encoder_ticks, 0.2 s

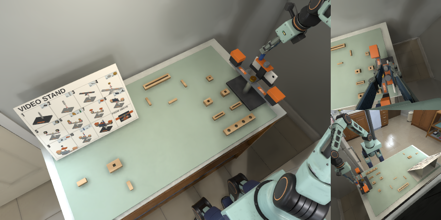R joints 60 31 24 80 1 57 -40, 518 -376 284, 33 1 -94, -1 -100 -1, 22. Torso joints 377. Base. Camera 169 357 987, 40 -25 -88, -52 -85 0
2727,2397,2317,2958,2061,2696,1590,22,377,0,0,2048

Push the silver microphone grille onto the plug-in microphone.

2726,2397,2317,2956,2061,2698,1590,33,377,0,0,2048
